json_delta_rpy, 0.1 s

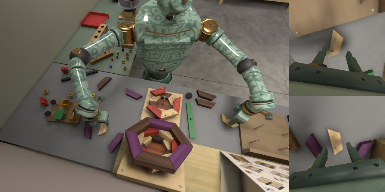R 597 -386 77, -1 0 -100, 12 99 0, 55. L 604 334 72, 1 -1 -100, 72 -70 1, 55. Base. Camera 852 -160 790, -50 2 -87, 4 100 -1

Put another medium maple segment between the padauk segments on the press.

{"right": {"position": {"x": 0.2, "y": -0.3, "z": -1.5}, "rotation": {"roll": -0.2, "pitch": 0.2, "yaw": -0.2}}}
